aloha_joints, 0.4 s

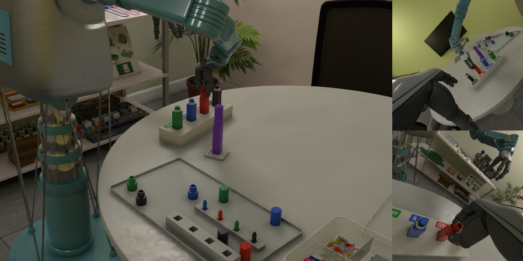R joints 70 73 -95 104 110 -40 -62, 387 -300 123, -1 -2 -100, 27 96 -2, 19, tips 13 29 124, 21 64 125, 3 62 124. L joints 61 24 -60 88 90 -60 -41, 479 -11 234, 1 -26 -97, -4 97 -26, 96, tips 15 12 123, 21 -106 124, 4 -106 125. Torso joints 352. Base. Camera -721 -1360 747, 64 63 -45, 71 -70 2
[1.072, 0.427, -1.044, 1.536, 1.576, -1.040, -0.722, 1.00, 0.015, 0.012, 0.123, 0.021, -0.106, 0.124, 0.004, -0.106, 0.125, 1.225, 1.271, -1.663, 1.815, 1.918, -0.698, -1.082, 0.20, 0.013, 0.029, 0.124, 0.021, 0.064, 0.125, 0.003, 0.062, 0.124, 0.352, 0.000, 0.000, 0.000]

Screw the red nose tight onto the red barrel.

[1.074, 0.428, -1.044, 1.538, 1.574, -1.041, -0.719, 1.00, 0.015, 0.012, 0.123, 0.021, -0.106, 0.124, 0.004, -0.106, 0.125, 1.224, 1.365, -1.744, 2.025, 1.226, -0.436, -0.057, 0.04, 0.017, 0.048, 0.119, 0.020, 0.050, 0.121, 0.004, 0.057, 0.123, 0.352, 0.000, 0.000, 0.000]
